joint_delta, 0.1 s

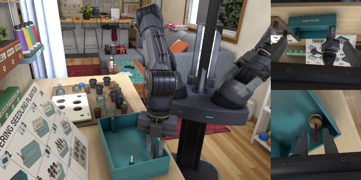R joints -13 48 -1 76 -23 60 18, 572 -114 943, 5 -1 -100, -11 99 -1, 26. L joints -2 -3 8 118 23 47 -72, 386 88 1123, 28 -62 -73, 91 40 0, 110. Torso joints 528. Base. Camera 1045 -21 1364, -86 -29 -41, -33 94 2

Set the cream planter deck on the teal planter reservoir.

R497490501495502515498500 L500500500500501500499500 B500500500
